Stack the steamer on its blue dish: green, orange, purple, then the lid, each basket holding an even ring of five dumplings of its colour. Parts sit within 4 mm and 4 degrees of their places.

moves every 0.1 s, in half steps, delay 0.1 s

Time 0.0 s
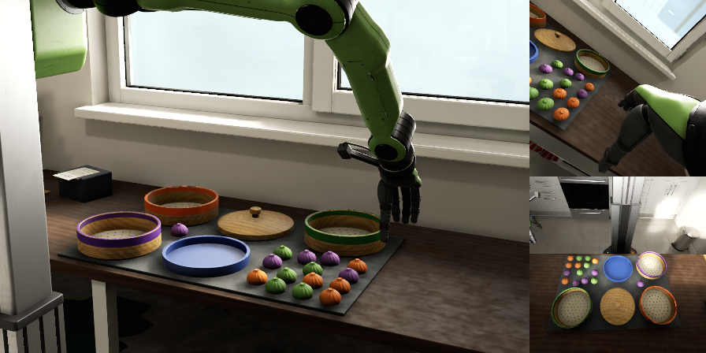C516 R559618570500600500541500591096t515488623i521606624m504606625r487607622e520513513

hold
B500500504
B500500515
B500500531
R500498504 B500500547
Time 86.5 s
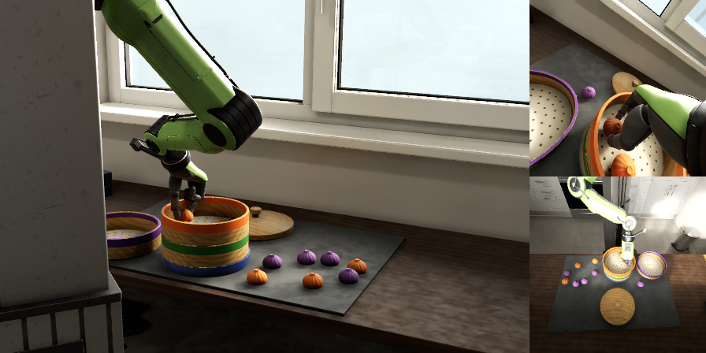C516 R454641655491600496554508584019t515524624i515570625m506544567r490541559e484570576

R500504500t500501500i500499500
Rt500499500i500501500
Rt500497500i500502500
Rt500496500i500503500
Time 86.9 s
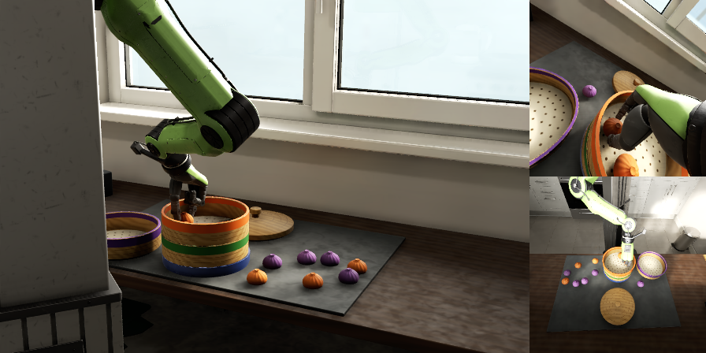C516 R454642655491600496554508584020t515523624i515571625m506544567r490541559e483570576

Rt500496500i500504500
Rt500496500m500500502r500499502
Rt500497500i500503500m500500505r500499505
Rm500500505r500499505
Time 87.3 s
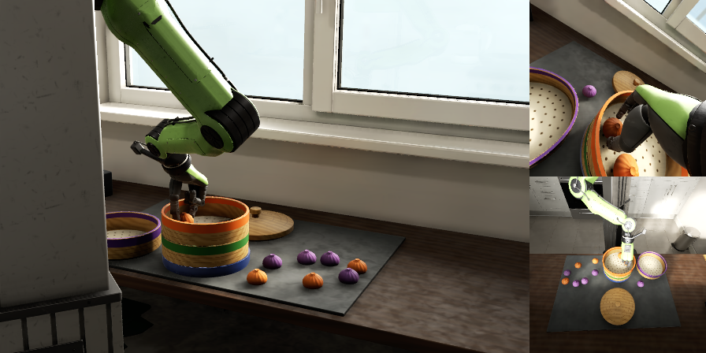C516 R454642655491600496554508584027t515518624i515576625m506543568r490541560e483570576

Rm500500504r500500504
Rt500499500m500500503
Rr500500502
hold
hold
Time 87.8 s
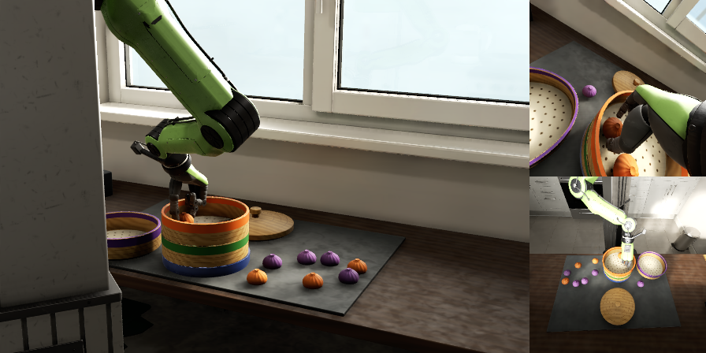C516 R454642655491600496554508584029t515517624i515577625m506543574r490540566e483570576

hold
hold
R501502498
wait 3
R500482500
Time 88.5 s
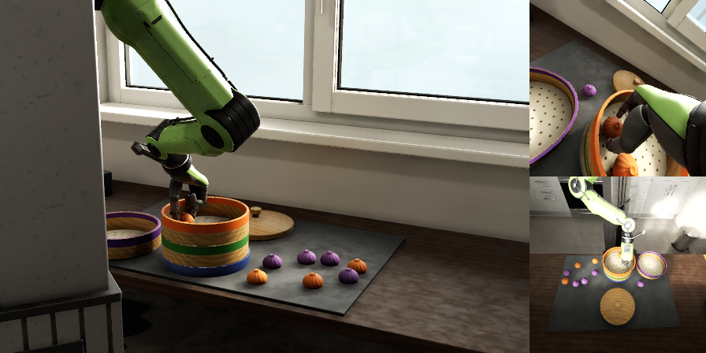C516 R454642655491600495554509584029t515517624i515577625m506543574r490540566e483570575

R506466497502502496500t500498500i500502500
R530452482501502489500
R554448465498502483500i500502500
R573452455494500477500
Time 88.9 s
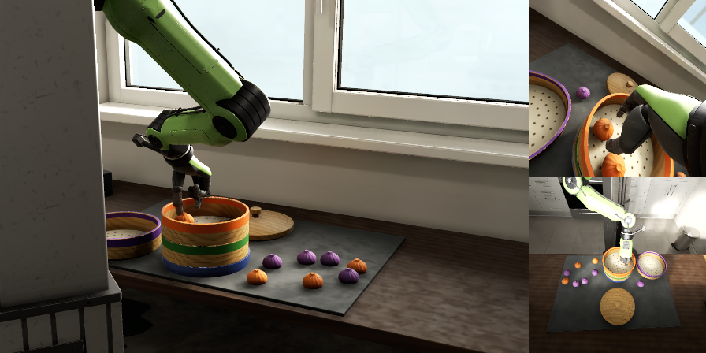C516 R460634651498600496555504583031t515515624i515579625m506543574r490540566e492561577

R582462451492498473500
R586474448490498472500
R589482447489498474500
R590500452489498478500
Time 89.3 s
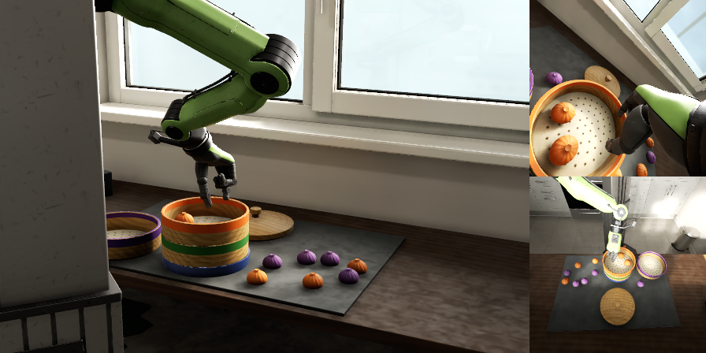C516 R478627640516598490555500584032t515515624i515579625m506543574r490540566e505540583

R592520458490498485500
R591544469492500498500
R586562477496502512500
R582574482499502524500
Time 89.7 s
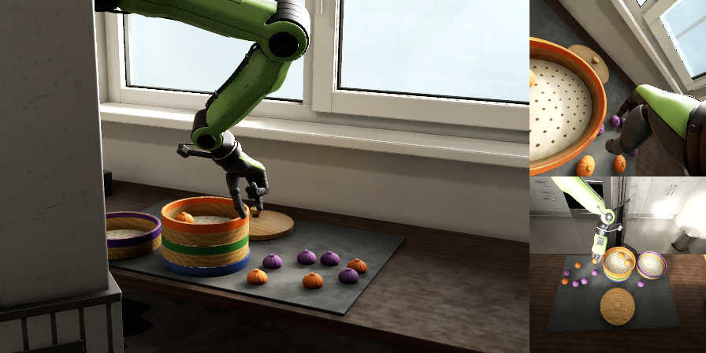C516 R497635634519597484554503584032t515515624i515579625m506543574r490540566e508530587

R576574479500502534500
R572564474501500537500
R571552467503498538500
R567540463505496539500
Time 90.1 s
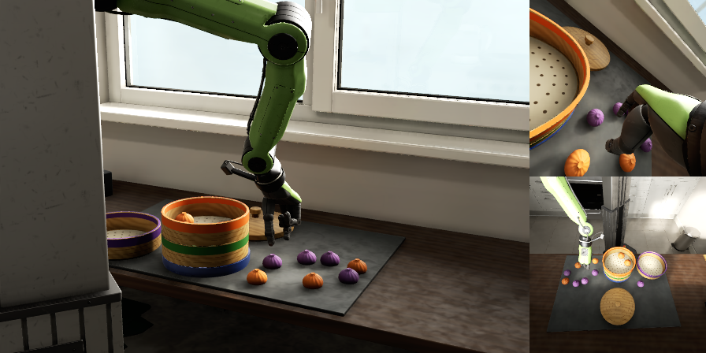C516 R512649628494599485552516584032t515515624i515579625m506543574r490540566e508532581

R566526456507494538500
R562516451511494535500
R556506446516494533500
R542504450518496530500
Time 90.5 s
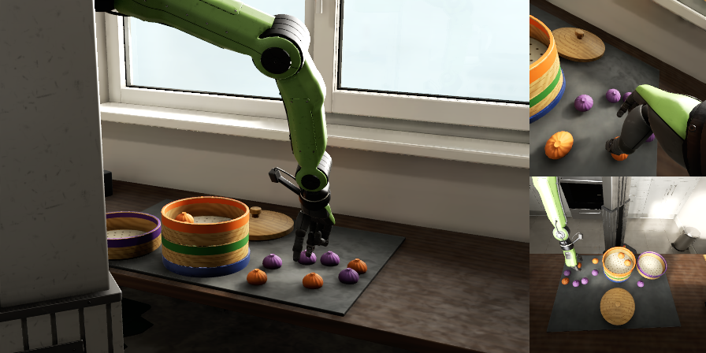C516 R524652619470595491543522587032t515515624i515579625m506543574r490540566e505539574

R526504459518500521500
R511508474516502513500
R503508486513502509500
R499508493509500505500
